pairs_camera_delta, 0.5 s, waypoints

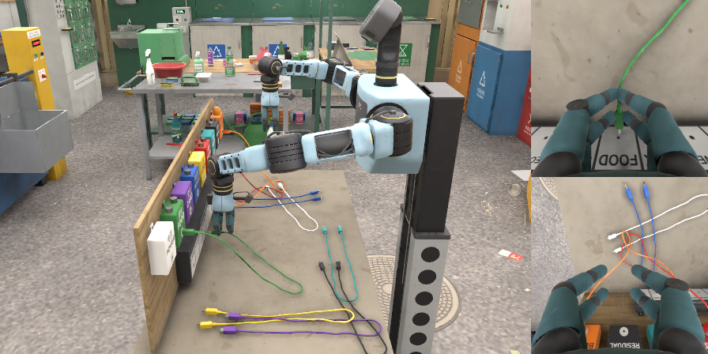R 17 -192 1780, 0 92 40, -4 40 -91, 31, tips 19 -24 131, 19 23 131, -19 23 131, -19 -24 131. L -127 166 1490, 1 91 41, -6 41 -91, 0, tips 18 1 130, 19 -7 131, -19 -11 131, -19 10 131. Base. Camera 1657, -1 -92 -40

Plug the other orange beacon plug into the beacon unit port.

R: position x=+0 y=+0 z=+1 grip=+1 thumb thumb_x=+0 thumb_y=-1 thumb_z=+0 index index_x=+0 index_y=+0 index_z=+0 middle middle_x=+0 middle_y=+0 middle_z=+0 ring ring_x=+0 ring_y=+0 ring_z=+0 | L: position x=-15 y=+0 z=+1 rotation rx=-0.1 ry=+0.5 rz=+0.2 grip=+1 thumb thumb_x=+1 thumb_y=-34 thumb_z=-30 index index_x=+0 index_y=+48 index_z=-52 middle middle_x=+0 middle_y=+48 middle_z=-49 ring ring_x=+0 ring_y=-47 ring_z=-49 | base forward=+0 left=+0 turn_left=+0.0
